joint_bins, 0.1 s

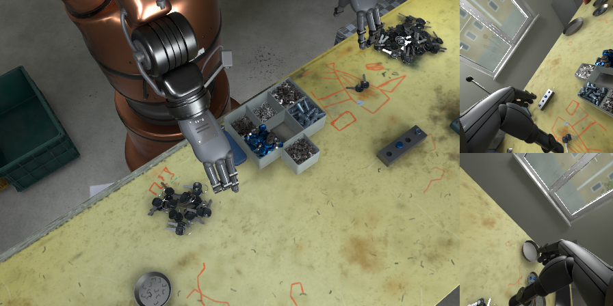R joints -39 46 -38 89 0 18 11, 610 -72 283, 0 0 -100, 100 0 0, 78, tips 13 -10 103, 16 89 104, 3 71 103, -11 76 103. L joints 19 14 -5 127 -7 -3 -23, 435 315 231, 0 0 -100, -100 0 0, 81, tips 13 10 103, 18 -89 104, 3 -89 105, -11 -90 102. Torso joints 146. Camera 918 -171 913, -44 17 -88, 46 89 -6

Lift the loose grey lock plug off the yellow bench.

128 128 128 128 128 128 128 192 128 128 128 127 128 128 129 126 122 128 126 115 128 128 128 128 128 128 128 255 128 128 128 128 128 128 128 128 128 128 128 128 128
